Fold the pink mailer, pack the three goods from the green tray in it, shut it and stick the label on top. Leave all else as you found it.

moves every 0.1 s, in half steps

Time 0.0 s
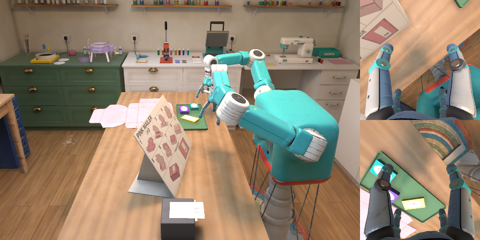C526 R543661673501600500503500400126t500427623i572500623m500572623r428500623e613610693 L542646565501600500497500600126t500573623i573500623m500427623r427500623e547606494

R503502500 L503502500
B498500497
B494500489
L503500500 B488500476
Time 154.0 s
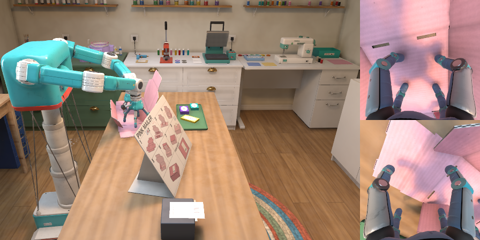C526 R439682626500600500497500600126t500430623i569500623m500570623r430500623e409608570 L422690675499600499566501575079t500546623i549500623m500454623r451500623e389626733

R509506507499504502500e499472476 Li482500499r518500499
R509508512499506502500 L502534504
R509508515500506500500 Lr516500500
R510508513500504500500m500502499 Li487500500
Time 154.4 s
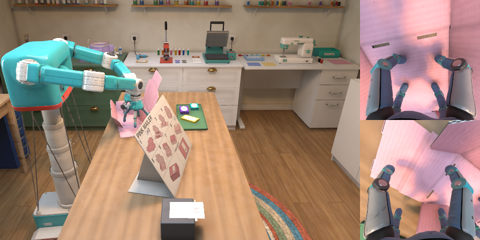C526 R439682628500600500500500600126t500430623i569500623m500570623r430500623e409608571 L422690675499600499566502575079t500546623i544500622m500454623r456500623e389626733

Li488500500
Lm500499501
Li490500501r513500501
hold
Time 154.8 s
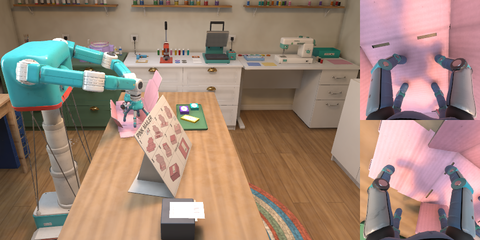C526 R439682628500600501501499600126t500430623i569500623m500570623r430500623e409608572 L422690675499600499566501575079t500546623i543500623m500454623r456500623e389626733

Li491500501r512500501
R514506508 Li492500501
R514506511 Li493500501r511500500
R513506510m500501500
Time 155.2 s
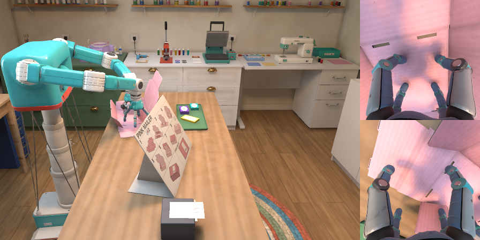C526 R439682629500600501501499600126t500430623i569500623m500570623r430500623e409609573 L422690675499600499566501575079t500546623i543500623m500454624r456500624e389626733

R512506507 Li494500501r510500500
Lm500498500r509500500
Li495500501
Li496500501r508500500
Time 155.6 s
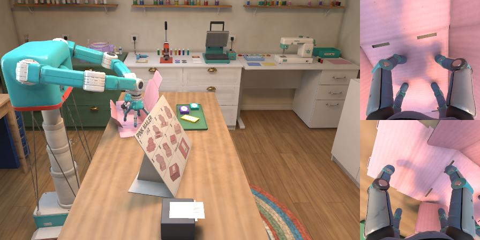C526 R439682629500600501501499600126t500430623i569500623m500570623r430500623e409609573 L422690675499600499566501575079t500546623i543500623m500454623r456500623e389626733

Rm500500499
Li497500501r507500500
Li498500501
Rm500501500
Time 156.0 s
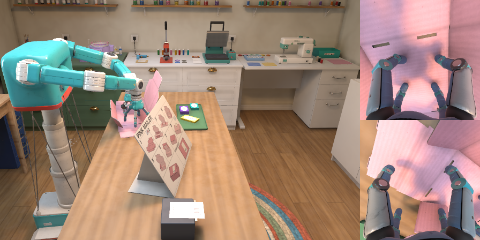C526 R439682629500600501501499600126t500430623i569500623m500569623r430500623e409609573 L422690675499600499566501575079t500546623i543500623m500454623r456500623e389626733

Li499500501r506500500
Li500500501m500498500
Lr505500501
R511506506 Li501500502r505500501
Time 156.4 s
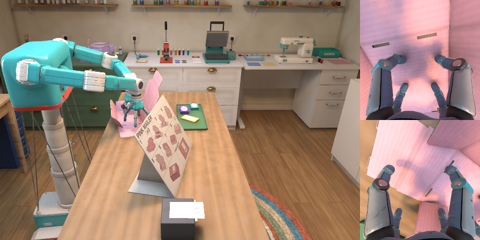C526 R439682629500600501501499600126t500430623i569500623m500570623r430500623e409609573 L422690675498600499566502575079t500546623i543500623m500454623r456500623e389626733

R513508510
R514508511 Li502500501r504500501
Li503500501
Lr503500501
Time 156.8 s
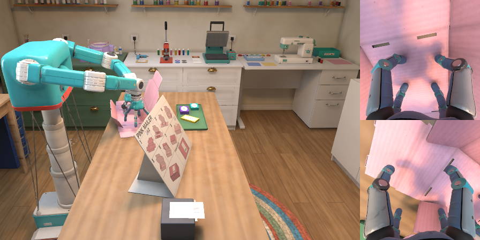C526 R439683630500600501501499600126t500430623i569500623m500569623r430500623e409609574 L422690675499600499566501575079t500546623i543500623m500454623r456500623e389626733

Li504500501
Rm500501500 Li505500502r502500502
hold
Li506500502r501500502
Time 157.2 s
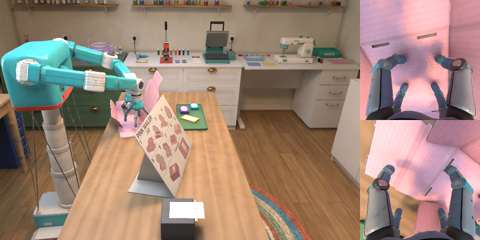C526 R439683630500600501501499600126t500430623i569500623m500569623r430500623e409609574 L422690675499600499566502575080t500546623i544500623m500454623r456500623e389626733

hold
Li507500502
Lr499500501
Li508500501
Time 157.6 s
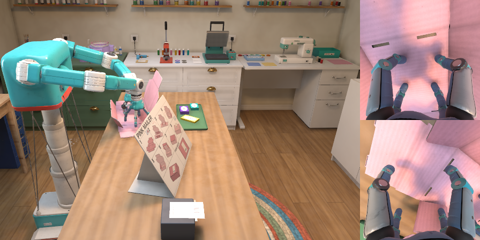C526 R439683630500600501501499600126t500430623i569500623m500569623r430500623e409609574 L422690675499600499566501575080t500546623i544500623m500453623r456500623e389626733

Lr498500501
Li509500501
Li510500501m500499500r497500501
hold
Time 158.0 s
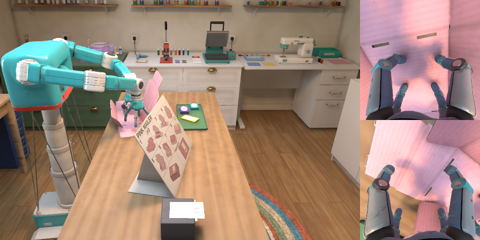C526 R439683630500600501501499600126t500430623i569500623m500569623r430500623e409609574 L422690675499600499566501575080t500546623i544500623m500453623r456500623e389626733

Li511500501
Lr496500501
Li512500501
Lm500500501r495500502
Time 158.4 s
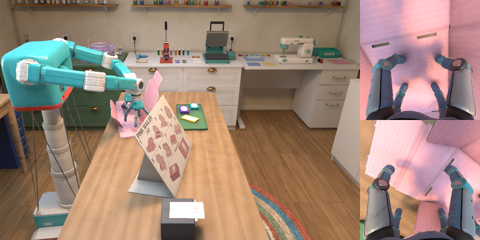C526 R439683630500600501501499600126t500430623i569500623m500570623r430500623e409609574 L422690675499600499566501575080t500546623i544500623m500453623r456500623e389626733

Li513500501r494500502
Li514500501
Lr493500502
Li515500501
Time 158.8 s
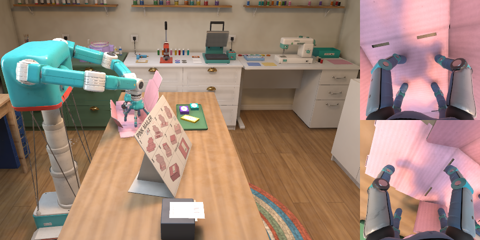C526 R439683630500600501501499600126t500430623i569500623m500570623r430500623e409609574 L422690675499600499566502575080t500546623i544500623m500453623r456500623e389626733

Lm500501500r492500502
Li515500501
Li516500501r491500501
hold
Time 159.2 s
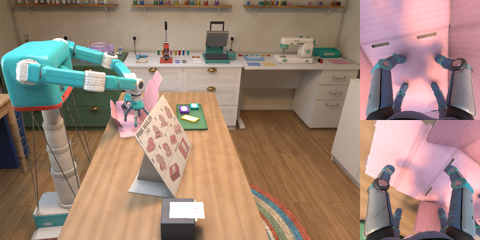C526 R439683630500600501501499600126t500430623i569500623m500570623r430500623e409609574 L422690675499600499566501575080t500546623i544500623m500453623r456500623e389626733

Rm500500499 Lr490500501
Li517500500m500500499r489500500
hold
Li518500500r488500501
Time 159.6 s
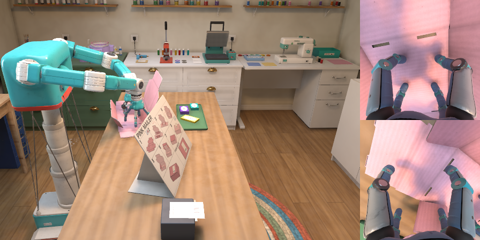C526 R439683630500600501501499600125t500430623i569500623m500569623r430500623e409609574 L422690675499600500566501575079t500546623i544500623m500454623r456500623e389626733

Rm500501500 Lr488500501
Li519500500m500500501
Lr487500501
Li520500499
Rm500501500 Lr486500500
Li520500499
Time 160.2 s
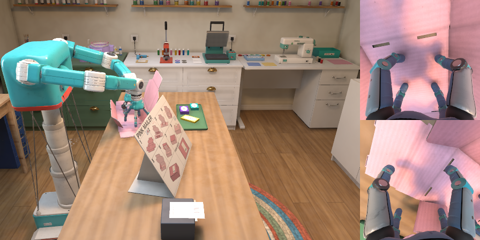C526 R439683630500600501501499600125t500430623i569500623m500569623r430500623e409609574 L422690675499600499566501575080t500546623i550500623m500453623r456500623e389626733

Li515500499r486500500
Rm500502500 Li509500500r485500501
Li503500500r485500501
Lt500494500i492500501m500508500r503500501
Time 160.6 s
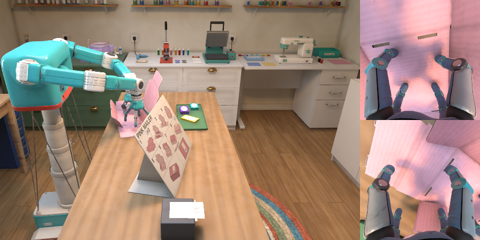C526 R439683630500600501501499600126t500430623i569500623m500570623r430500623e409609574 L422690675499600498566502575080t500546623i562500623m500454623r455500623e389626734

Lt500487499i478500501m500519498r516500498
Lt500480497i466500499m500529494r527500494
Lt500481497i465500498r528500494
Lt500493499i470500498m500511498r516500498
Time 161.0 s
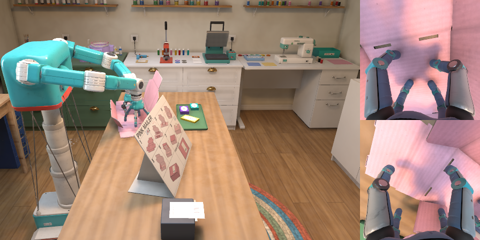C526 R439683630500600501501499600126t500430623i569500623m500570623r430500623e409609574 L421690675497600501566501575042t500531621i555500622m500476619r473500619e389626733

R515508507 Lt500504501i475500499m500494502r496500502
R518508509 Lt500509503i479500500m500486504r487500504
R521510512 Lt500511503i486500500m500486503r486500503
R523510513m500500499 Lt500512503i490500501m500486503r485500504
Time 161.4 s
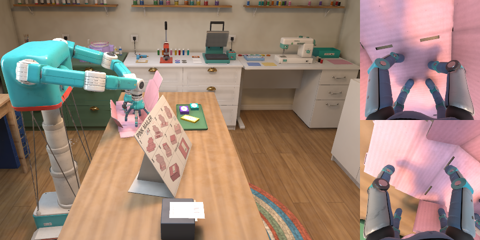C526 R440683631500600501501499600126t500430623i569500623m500570623r430500623e409610576 L421690676497600502566501575045t500530620i548500622m500472620r474500620e389626733

R521510512 Lt500513503i493500501m500487503r485500503
Li494500501m500488502r486500503
Lt500511502i495500501m500489502r486500503
Rm500501500 Lm500489502
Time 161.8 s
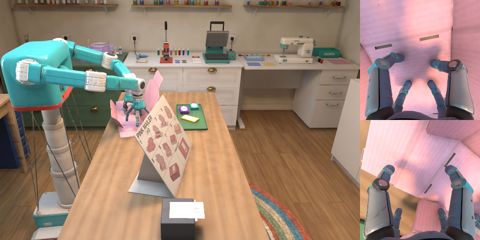C526 R441684632500600501500499600125t500430623i569500623m500569623r430500623e409610577 L421690675498600501566501575056t500535621i548500622m500466621r468500621e389626733

R516506502 Li495500501
Lt500509502m500491502r488500503
Rm500501500 Li496500501
Lr488500502
hold
Lt500507501
hold
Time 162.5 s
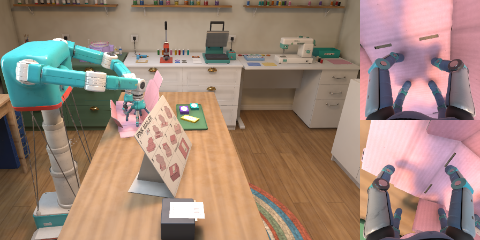C526 R441684632500600501500499600126t500430623i569500623m500569623r430500623e409610577 L421690675498600501566501575061t500538622i549500623m500464622r465500621e389626733

hold
hold
hold
Lm500491502
Lm500491501
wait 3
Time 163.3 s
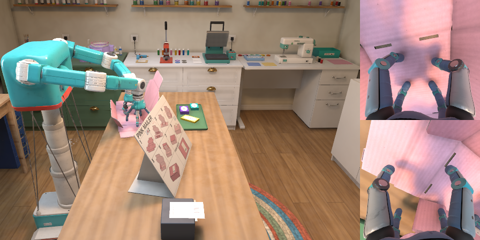C526 R441684632500600501500499600126t500430623i569500623m500570623r430500623e409610577 L421690675498600500566501575064t500539622i549500623m500461622r465500621e389626733

hold
hold
R506500487500498500500
R499496469500494500500
R505496458499488502500
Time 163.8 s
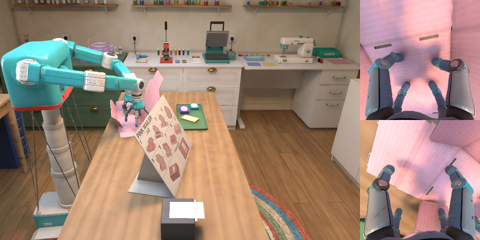C526 R440682629501600501498499600126t500430623i569500623m500570623r430500623e409609573 L421690675498600501566501575065t500539622i549500623m500460622r465500621e389626733

R515498458499480502500
R527500460499474502500
R534504463499472502500m500499500
R540508465499474502500
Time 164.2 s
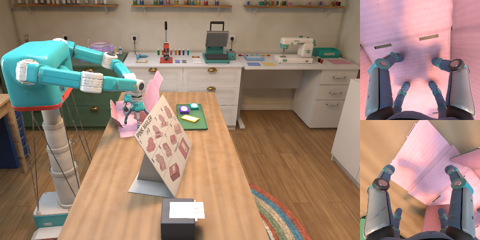C526 R442681619500600500481500598126t500430623i569500623m500570623r430500623e408608566 L421690675498600501566501575066t500539622i549500623m500460622r465500621e389626733

R540508465500478500500e490472451
R509504466500494500500
R479498465499514502500m500501500
R463496463499522502500
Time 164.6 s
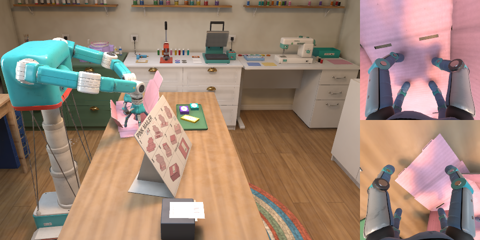C526 R442681611500600500476500597125t500430623i569500623m500569623r430500623e407606560 L421690675498600500566501575066t500539622i549500623m500460622r465500621e389626733

R460494463500524500500
R460496466500524500500
R462498465499524502500
R460504466499524502500
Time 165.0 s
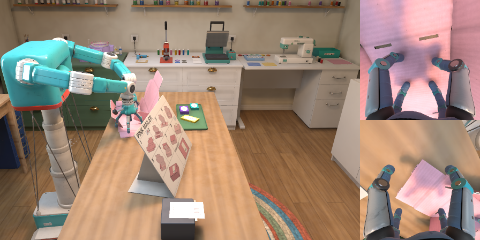C526 R431678604501600500494500600126t500430623i569500623m500570623r430500623e402602547 L421690675498600500566501575066t500539622i549500623m500460622r465500621e389626733

R460512466499524502500e464470433
R461522469500524503500e466474443
R461528472500522503500e465484444
R459530475499522502500
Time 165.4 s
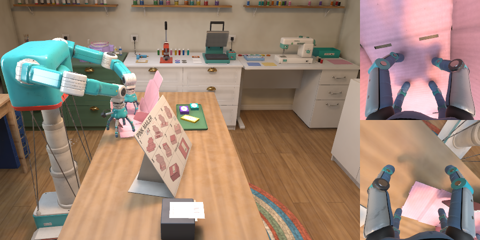C526 R420682597500600501512499599126t500430623i569500623m500570623r430500623e397601539 L421690675498600500566501575066t500539622i549500623m500460622r465500621e389626733

R459528481499524502500
R461526505499516502500
R469522526
R484514523
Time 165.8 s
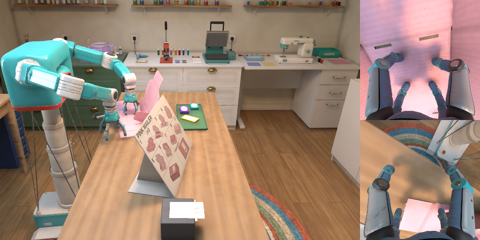C526 R411686596500600500523500597126t500430623i569500623m500570623r430500623e396603537 L421690675498600501566501575066t500539622i549500623m500460622r465500621e389626733

hold
hold
R510506500
R512506501
